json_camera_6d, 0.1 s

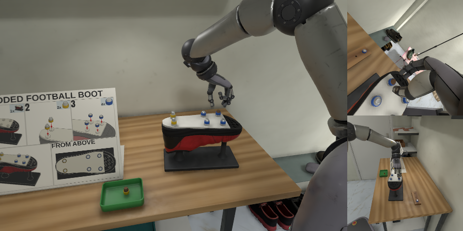R 151 -41 714, 0 89 46, 99 -8 15, 28, tips 12 19 104, 20 59 106, 5 60 105, -9 34 56. Base. Camera 510, 0 -89 -47
{"arm": {"position": [0.151, -0.041, 0.714], "rotation": [-0.167, -0.454, 0.875, 0.986, -0.077, 0.148], "gripper": 0.028, "thumb": [0.012, 0.019, 0.104], "index": [0.020, 0.059, 0.106], "middle": [0.005, 0.060, 0.105], "ring": [-0.009, 0.034, 0.056]}, "base": [0.000, 0.000, 0.000]}

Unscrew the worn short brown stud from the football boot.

{"arm": {"position": [0.154, -0.037, 0.718], "rotation": [-0.100, -0.464, 0.880, 0.995, -0.050, 0.086], "gripper": 0.028, "thumb": [0.012, 0.019, 0.104], "index": [0.020, 0.059, 0.106], "middle": [0.005, 0.059, 0.106], "ring": [-0.009, 0.034, 0.055]}, "base": [0.000, 0.000, 0.000]}
